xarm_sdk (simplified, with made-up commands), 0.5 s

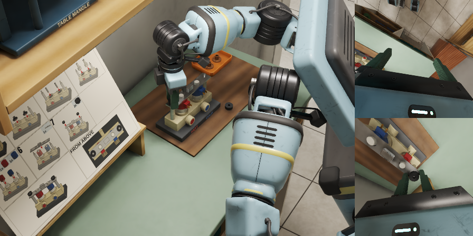R 609 -147 135, 0 0 -100, -53 85 0, 30. L 331 155 301, 0 0 -100, 0 100 0, 110. Base. Camera 320 846 1110, 19 -68 -71, -97 -26 -1
right.set_servo_cartesian([608.7, -147.2, 134.5, 179.8, -0.1, -148.2])
right.set_gripper_position(228)
left.set_servo_cartesian([330.9, 155.4, 300.6, -180.0, 0.0, 180.0])
left.set_gripper_position(850)
base.move(0.0, 0.0, 0.0)

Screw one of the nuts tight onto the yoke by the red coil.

right.set_servo_cartesian([608.5, -146.9, 134.5, 179.7, -0.1, -154.5])
right.set_gripper_position(151)
base.move(-0.1, -0.2, 0.0)
